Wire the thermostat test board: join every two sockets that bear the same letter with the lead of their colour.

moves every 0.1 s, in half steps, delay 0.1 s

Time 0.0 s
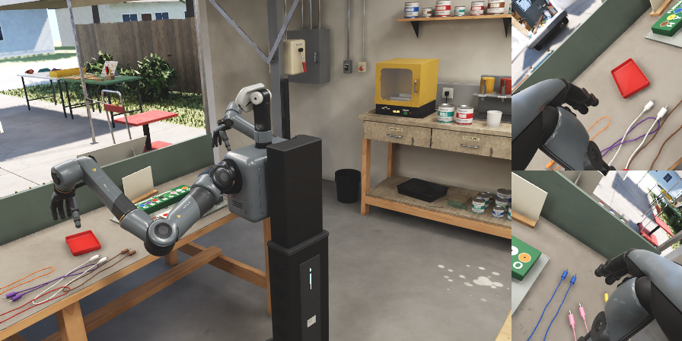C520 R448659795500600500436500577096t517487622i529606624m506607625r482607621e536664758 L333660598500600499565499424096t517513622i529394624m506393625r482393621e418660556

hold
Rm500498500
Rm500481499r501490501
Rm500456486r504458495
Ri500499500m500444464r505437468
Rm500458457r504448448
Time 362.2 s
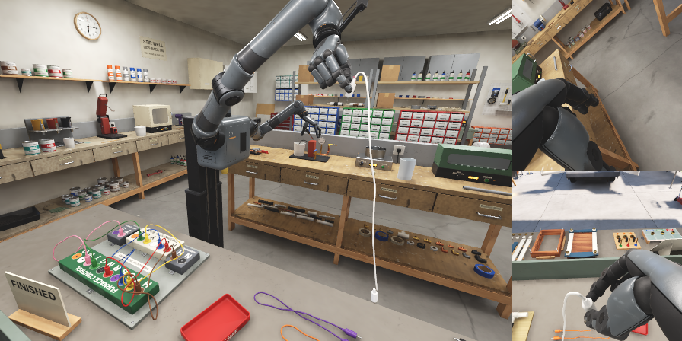C519 R555500385549582470430516430001t516534623i525558625m506545563r486543556e480502452 L598574660500600501411499546096t517513622i529394623m506393625r482393621e504573667

hold
hold
hold
hold
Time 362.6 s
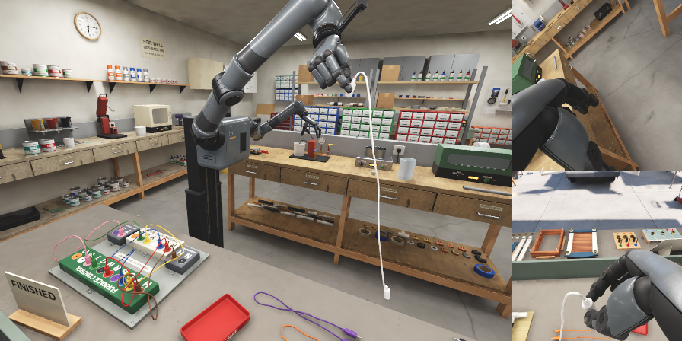C519 R555500385549582470430516430001t516534623i525558625m506545563r486543556e480502452 L598574660500600501411499546096t517513622i529394623m506393625r482393621e504573667

hold
hold
hold
hold
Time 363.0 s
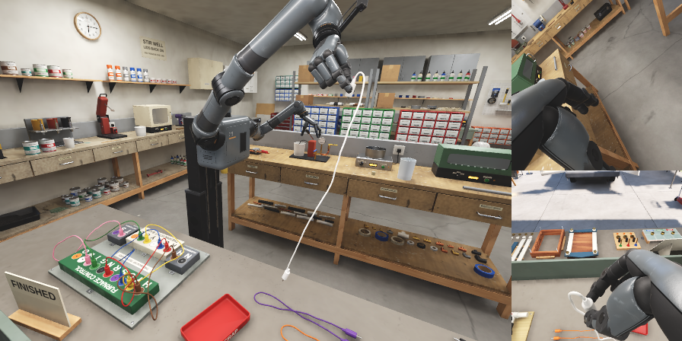C519 R555500385549582470430516430001t516534623i525558625m506545563r486543556e480502452 L598574660500600501411499546096t517513622i529394623m506393625r482393621e504573667

hold
hold
hold
hold
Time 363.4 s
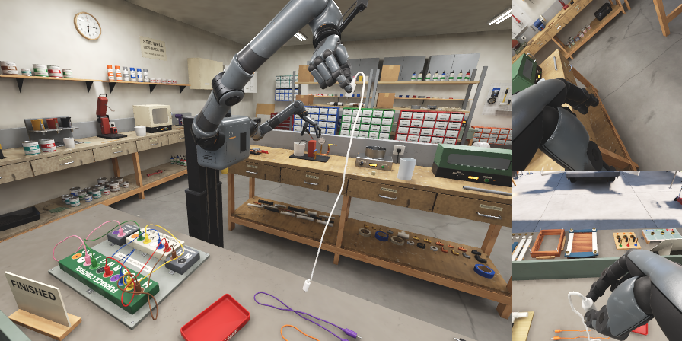C519 R555500385549582469430516430001t516534623i525558625m506545563r486543556e480502452 L598574660500600501411499546096t517513622i529394623m506393625r482393621e504573667

Rt501508498i499492498
hold
hold
hold
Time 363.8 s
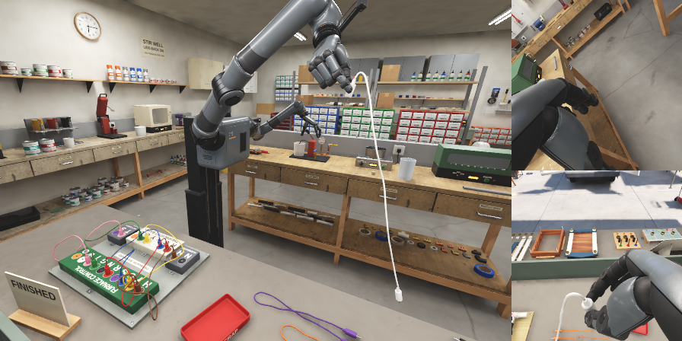C519 R555500385549582469430516430001t515534623i525558625m506545563r486543556e480502452 L598574660500600501411499546096t517513622i529394623m506393625r482393621e504573667

hold
hold
hold
hold
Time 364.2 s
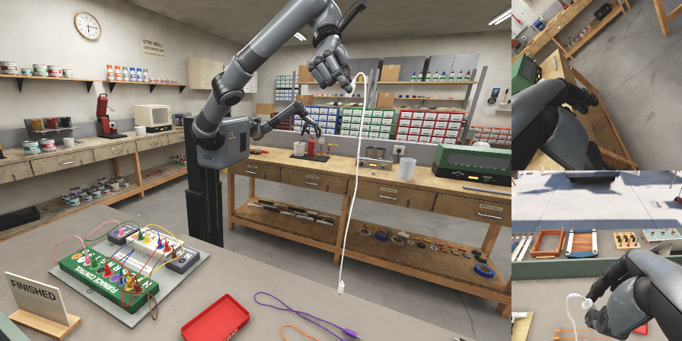C519 R555500385549582470430516430001t515534623i524558626m506545563r486543556e480502452 L598574660500600501411499546096t517513622i529394623m506393625r482393621e504573667

hold
hold
hold
hold
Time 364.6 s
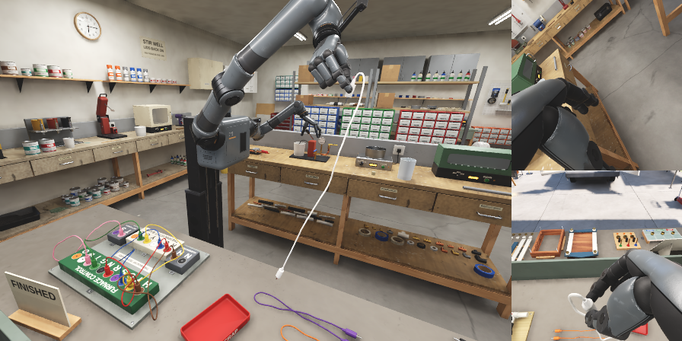C519 R555500385549582469430516430001t515534623i524558626m506545563r486543556e480502452 L598574660500600501411499546096t517513622i529394623m506393625r482393621e504573667

hold
hold
hold
hold
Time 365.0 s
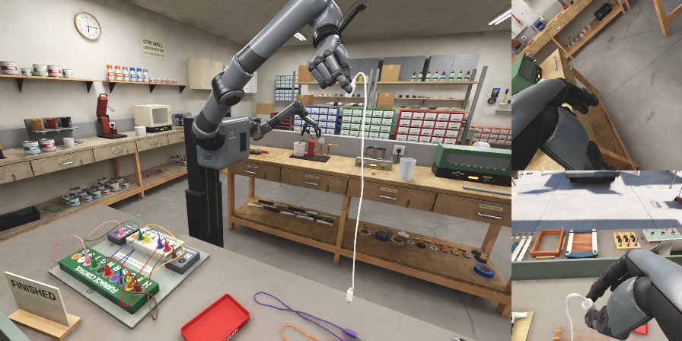C519 R555500385549582469430516430001t515534623i524558626m506545563r486543556e480502452 L598574660500600501411499546096t517513622i529394623m506393625r482393621e504573667

hold
hold
hold
hold
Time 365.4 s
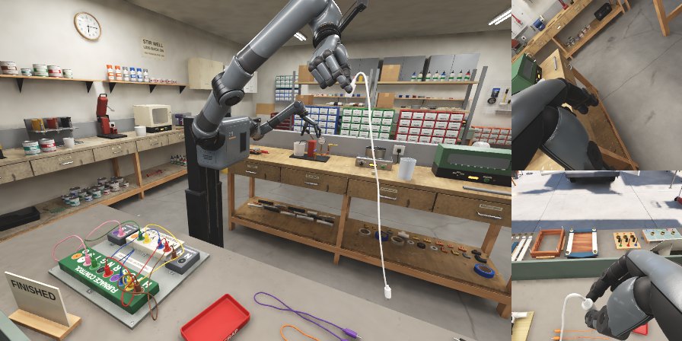C519 R555500385549582469430516430001t515534623i524558626m506545563r486543556e480502452 L598574660500600501411499546096t517513622i529394623m506393625r482393621e504573667

hold
hold
hold
hold
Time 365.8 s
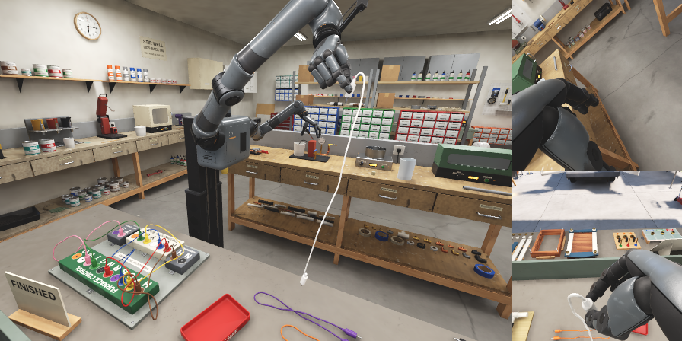C519 R555500385549582470430516430001t515534623i524558626m506545563r486543556e480502452 L598574660500600501411499546096t517513622i529394623m506393625r482393621e504573667

hold
hold
hold
hold
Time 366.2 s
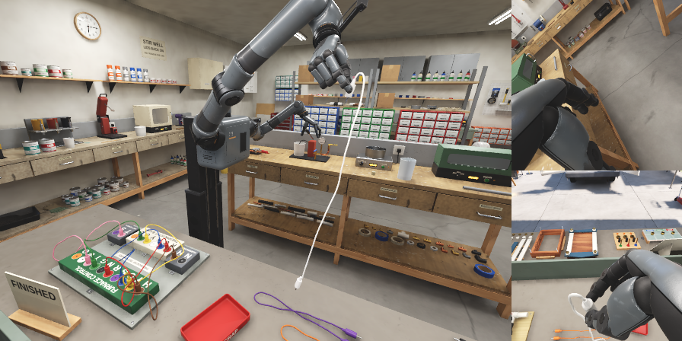C519 R555500385549582469430516430001t515534623i524558626m506545563r486543556e480502452 L598574660500600501411499546096t517513622i529394623m506393625r482393621e504573667

hold
hold
hold
Rt503508498
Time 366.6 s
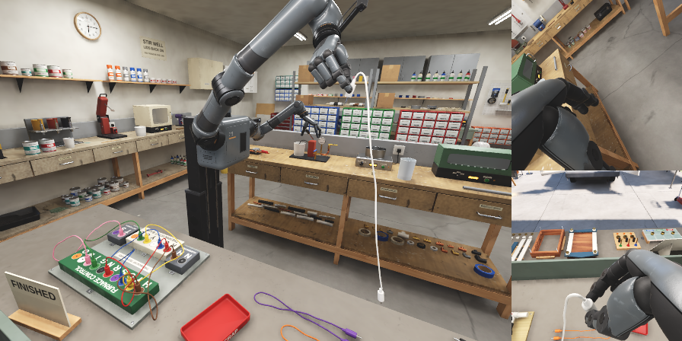C519 R555500385549582470430516430001t515534623i524558626m506545563r486543556e480502452 L598574660500600501411499546096t517513622i529394623m506393625r482393621e504573667

hold
hold
hold
hold
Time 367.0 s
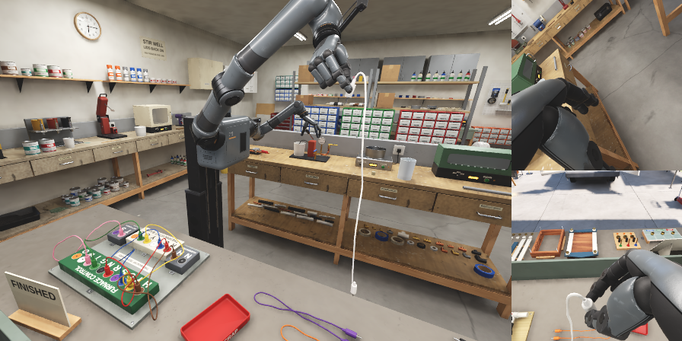C519 R555500385549582470430516430001t515534623i524558626m506545563r486543556e480502452 L598574660500600501411499546096t517513622i529394623m506393625r482393621e504573667

hold
hold
hold
hold
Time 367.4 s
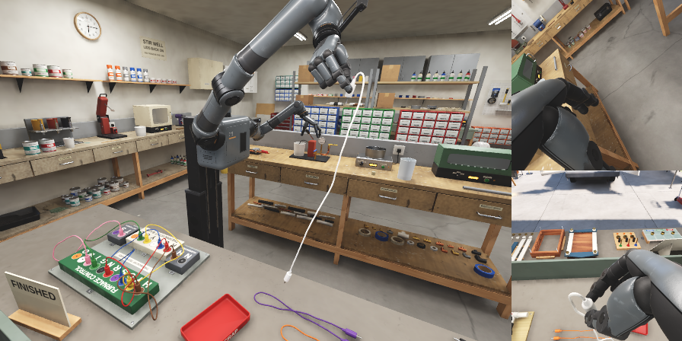C519 R555500385549582469430516430001t515534623i524558626m506545563r486543556e480502452 L598574660500600501411499546096t517513622i529394623m506393625r482393621e504573667

hold
hold
hold
hold
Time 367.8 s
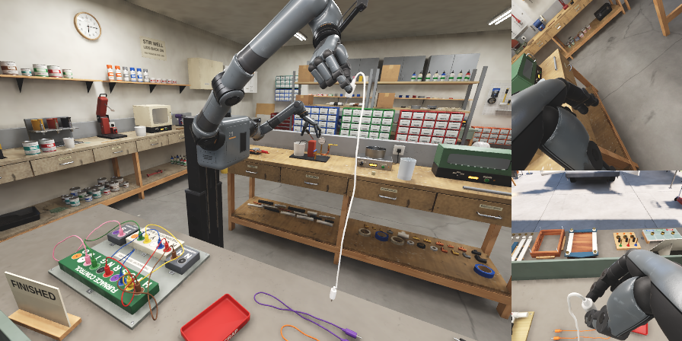C519 R555500385549582469430516430001t515534623i524558626m506545563r486543556e480502452 L598574660500600501411499546096t517513622i529394623m506393625r482393621e504573667

hold
hold
hold
hold
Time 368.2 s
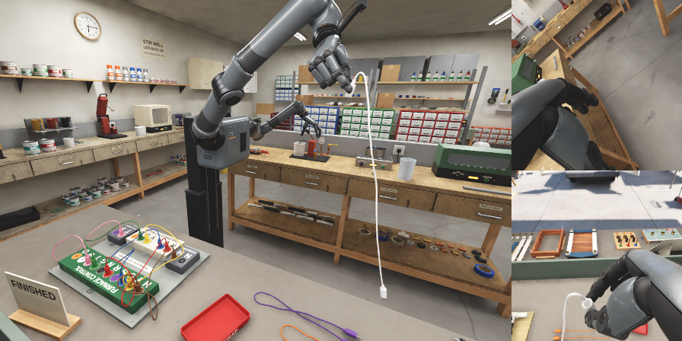C519 R555500385549582470430516430001t515534623i524558626m506545563r486543556e480502452 L598574660500600501411499546096t517513622i529394623m506393625r482393621e504573667

hold
hold
hold
hold
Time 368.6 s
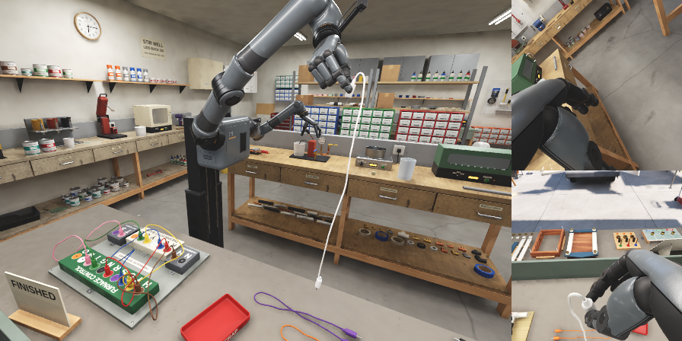C519 R555500385549582470430516430001t515534623i524558626m506545563r486543556e480502452 L598574660500600501411499546096t517513622i529394623m506393625r482393621e504573667

hold
hold
hold
hold
